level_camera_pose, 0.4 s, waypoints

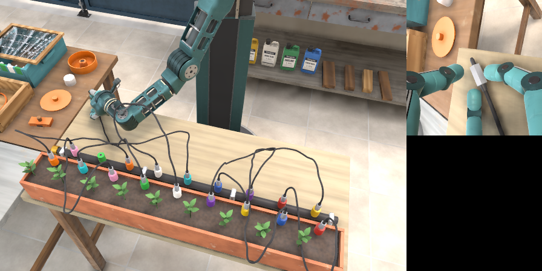R -413 961 927, -54 65 54, 46 76 -46, 28, tips 0 -23 153, 19 11 152, -19 11 152. Base. Camera 982, 0 78 63, 100 0 0
R397740482446565554546576454028t500500500i500500500m500500500 B500500500

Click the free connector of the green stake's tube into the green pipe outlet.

R397741482446565554546576454000t500527486i468482479m532482479
